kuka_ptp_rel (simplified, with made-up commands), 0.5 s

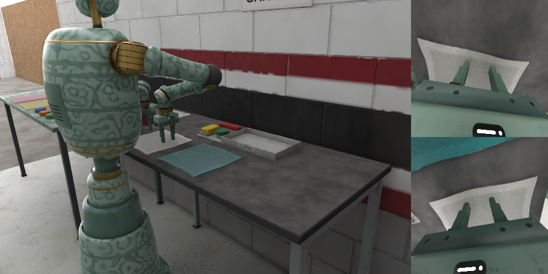R joints 79 18 -114 115 -142 85 172, 301 -44 41, 0 0 -100, -100 5 0, 44. L joints 66 45 -99 124 -153 94 144, 312 167 40, 1 1 -100, 100 -4 1, 44. Torso joints 385. Base. Camera -530 -1257 546, 62 71 -33, 74 -67 -4

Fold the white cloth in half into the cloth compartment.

R: PTP_REL {A1 -3.54, A2 -0.72, A3 -1.04, A4 -4.54, A5 -1.69, A6 -2.54, A7 -0.90}
L: PTP_REL {A1 -3.67, A2 -1.22, A3 -0.45, A4 -4.31, A5 -1.79, A6 -3.47, A7 0.06}
